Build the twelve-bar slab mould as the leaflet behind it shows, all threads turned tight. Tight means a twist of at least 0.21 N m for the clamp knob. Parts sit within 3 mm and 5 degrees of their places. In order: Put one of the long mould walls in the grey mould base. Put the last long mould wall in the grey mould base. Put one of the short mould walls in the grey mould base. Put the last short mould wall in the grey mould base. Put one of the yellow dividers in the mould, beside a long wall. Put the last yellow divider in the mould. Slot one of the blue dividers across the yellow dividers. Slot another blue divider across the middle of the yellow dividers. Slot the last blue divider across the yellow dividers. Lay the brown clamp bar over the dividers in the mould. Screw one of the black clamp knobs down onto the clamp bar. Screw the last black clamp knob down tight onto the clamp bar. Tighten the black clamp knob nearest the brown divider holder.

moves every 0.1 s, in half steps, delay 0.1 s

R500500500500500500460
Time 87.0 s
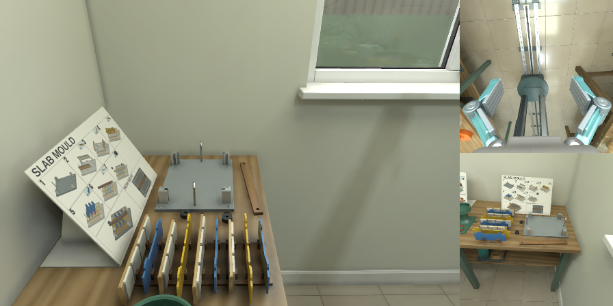C526 R679555413500600500600500500096e676504389

R486504498500494500460
R465508496500484500460
R427518490500466500460
R392526485500450500460
R361534480500436500460
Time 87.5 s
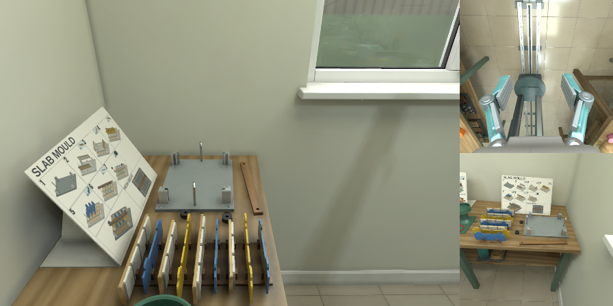C526 R674557413500600500600500508074e672505389

R344536477500430500465
R336538476500426500500
R334538476500424500500
R334540476500424502500
R334540476500424502500
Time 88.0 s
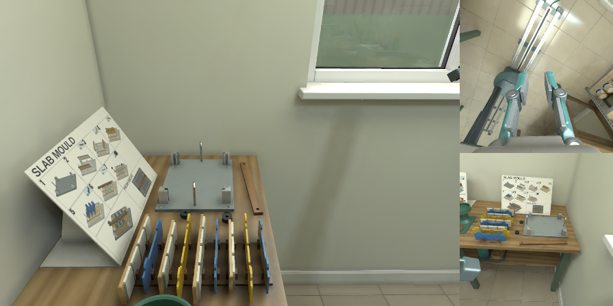C526 R643564408501600500584499554025e645512384

R334540476500424502500
R334538476500424500500
R334540476500424500500
R334540476498424500500
R334540476498424502500
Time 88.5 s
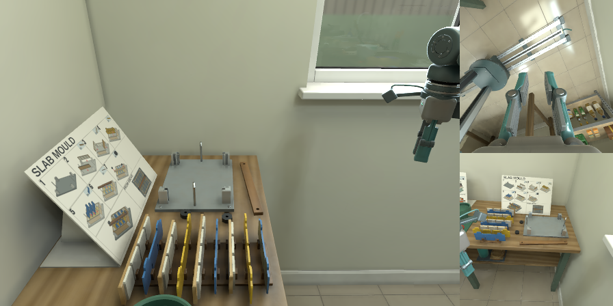C526 R605573403501600500538499592025e615519379

R334540476500422502500
R334540476500422502500
R334538474500424502500
R334538476500424500500
R334540476500424500500
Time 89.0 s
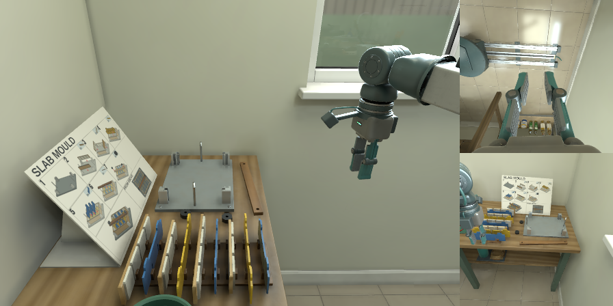C526 R570581398500600500483500599025e585526376

R334540476500424500500
R334540476500424502500
R336540476498424502500
R336538476498424502500
R334538476500424500500
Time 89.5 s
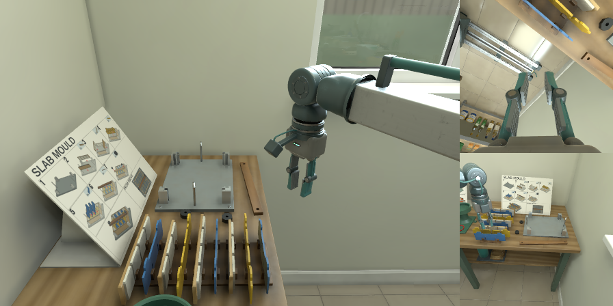C526 R539589393500600500438500579025e554533373

R334540476500424500500
R334540474500424500500
R334540476500424502500
R342540477500426502500
R355544479500432502500
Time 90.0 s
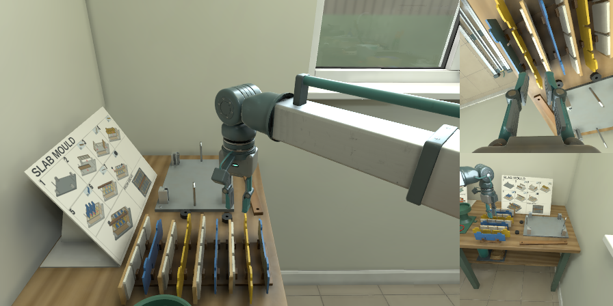C526 R501598387501600500404500529025e522540370

R386548482500446500500
R421548489500464500500
R459538495500480502500
hold
R496508499
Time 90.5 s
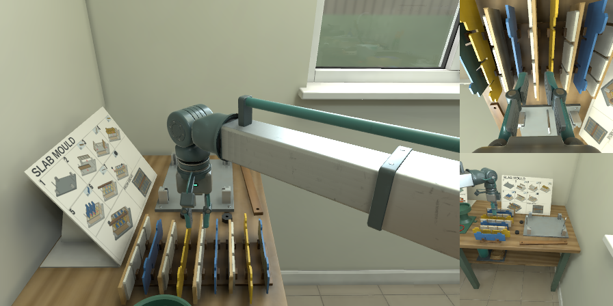C526 R482607385500600500400500498025e501549368

hold
R500500500
hold
R502504500
R505518495498502498500
R509534492
R507554493
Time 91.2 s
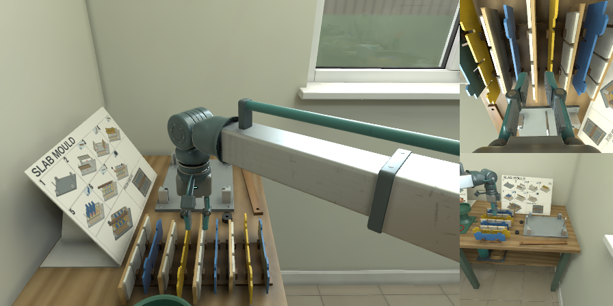C526 R482608384500600500400500498025e501550368

R504568497
R502574500
R500572500
R500558500
R500544500500500500475
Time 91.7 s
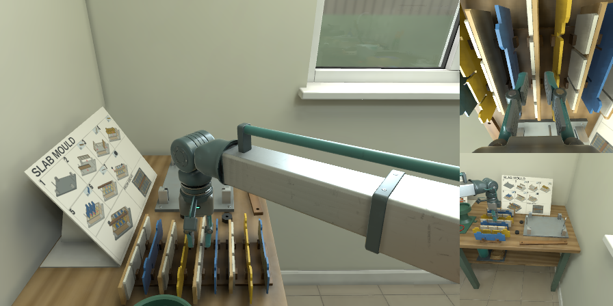C526 R483620383500600499400500498025e501562368

R500524500
hold
hold
hold
hold
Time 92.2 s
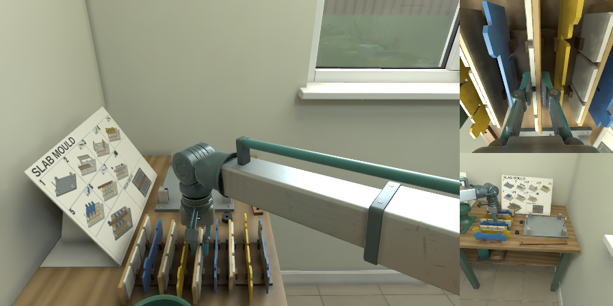C526 R483627383500600499400500498013e501567368

R500498500
R500478500
R500452500
R500416500
R502388498
R500370500
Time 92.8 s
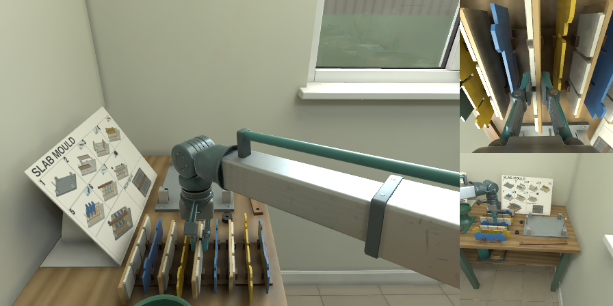C526 R483621383500600499400500498012e501562367

R500366498
R493372493
R481386483
R456416465
R430448443
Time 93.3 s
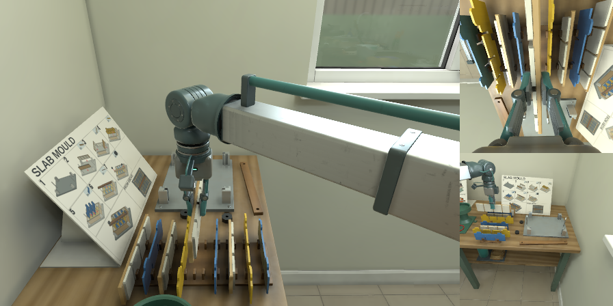C526 R482595382500600499400500498012e500538366

R404476422
R390490411
R386496407
R394498412500500502500
R415500429
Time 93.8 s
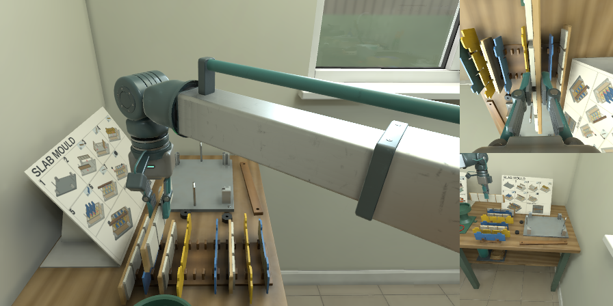C526 R466588369501600500400501498012e483532353

R439500449
R467500471
R486500488500500500500
hold
hold
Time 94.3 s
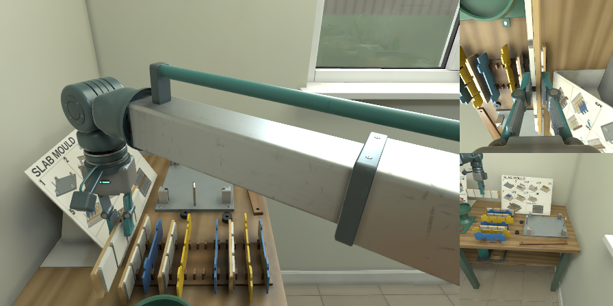C526 R451588357500600500400500498012e472532344

hold
B502500500
B509500500
B518500500
B528501500
B537501500
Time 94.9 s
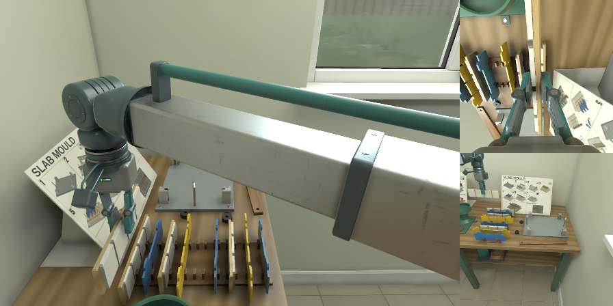C526 R451588360500600500400500498012e472532347

B545501500
B552501499
B558501499
B564501499
B568502500
